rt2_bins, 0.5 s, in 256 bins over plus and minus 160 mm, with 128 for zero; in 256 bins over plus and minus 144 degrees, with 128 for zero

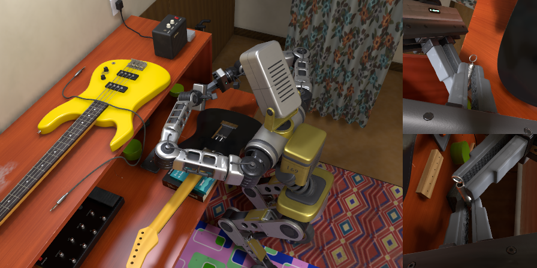R 458 -110 200, 48 81 -33, 7 34 94, 7. L 424 -95 207, 6 -83 -55, -19 54 -82, 7. Base. Camera -303 1009 1368, 39 -56 -73, -84 -55 -3

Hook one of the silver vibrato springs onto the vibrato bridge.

0 128 128 128 128 128 128 153 128 128 128 128 128 128 255 128 128 128
